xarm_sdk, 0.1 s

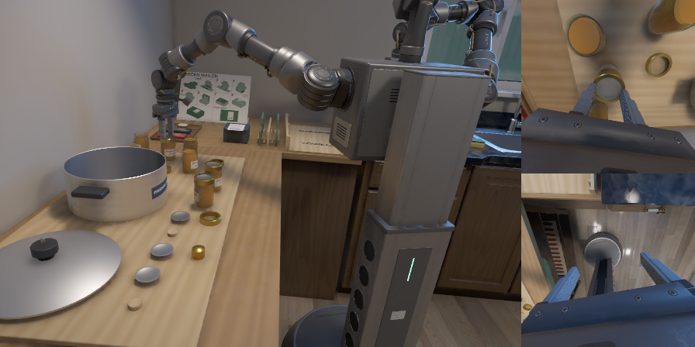R 352 -162 336, 0 0 -100, 0 -100 0, 110. L 464 707 119, -1 -1 -100, -87 49 0, 44. Base. Camera -896 619 508, 91 -20 -37, -19 -98 7
right.set_servo_cartesian([351.8, -162.2, 336.3, -179.8, -0.1, 0.0])
right.set_gripper_position(850)
left.set_servo_cartesian([463.7, 706.9, 119.4, -179.9, -0.8, -119.6])
left.set_gripper_position(341)
base.move(0.0, 0.0, 0.0)

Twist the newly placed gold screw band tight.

right.set_servo_cartesian([352.7, -160.0, 335.8, -179.9, -0.1, 0.0])
left.set_servo_cartesian([464.4, 707.7, 120.2, -179.8, -0.3, -120.1])
base.move(-0.1, 0.0, 0.0)
